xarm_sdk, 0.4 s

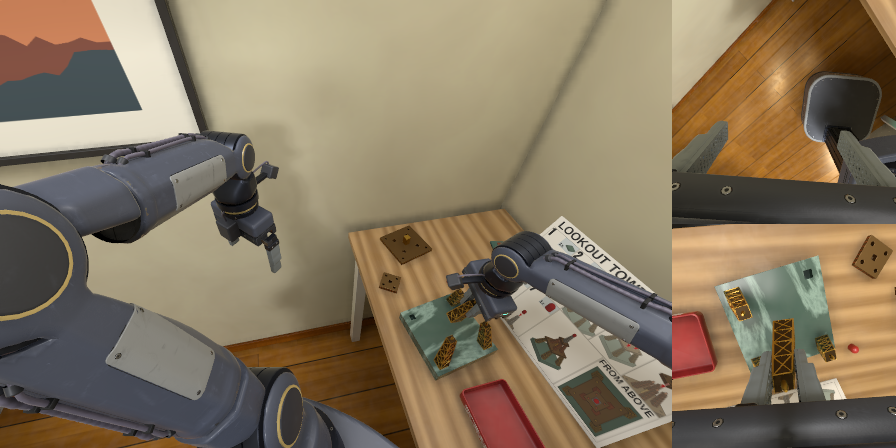R 498 5 185, 10 11 -99, 69 71 15, 20. L 263 409 329, 0 0 -100, 0 -100 0, 110. Base. Camera 39 48 800, 58 41 -71, 58 -82 0
right.set_servo_cartesian([498.1, 5.2, 184.9, 171.4, -0.2, 135.9])
right.set_gripper_position(154)
left.set_servo_cartesian([262.9, 409.5, 328.7, -180.0, 0.1, 0.0])
left.set_gripper_position(850)
base.move(0.0, 0.0, 0.0)

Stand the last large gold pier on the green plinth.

right.set_servo_cartesian([496.8, 87.4, 134.8, 170.1, 0.7, 145.3])
right.set_gripper_position(0)
left.set_servo_cartesian([262.7, 410.1, 328.4, -180.0, 0.0, 0.0])
